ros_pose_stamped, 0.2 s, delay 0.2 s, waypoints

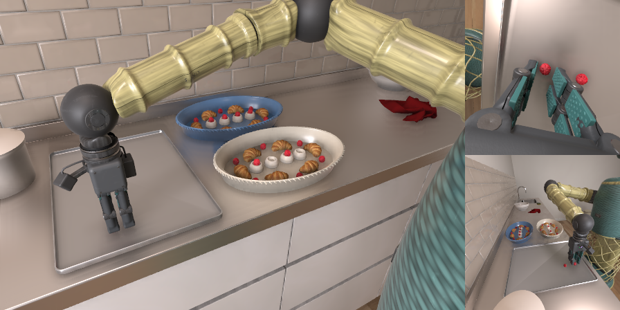R 621 265 36, 0 -1 -100, 99 -17 0, 26. Base. Camera 107 366 475, 68 -51 -53, -60 -80 1
pose: {position: {x: 0.6215, y: 0.2655, z: 0.0361}, orientation: {x: 0.763, y: 0.646, z: -0.004, w: 0.006}}
gripper: {position: 0.0260}
base: {forward: 0.0000, left: 0.0000, turn_left: 0.000}

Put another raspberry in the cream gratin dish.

pose: {position: {x: 0.6217, y: 0.2648, z: 0.0235}, orientation: {x: 0.765, y: 0.644, z: -0.003, w: 0.004}}
base: {forward: 0.0004, left: 0.0000, turn_left: 0.000}
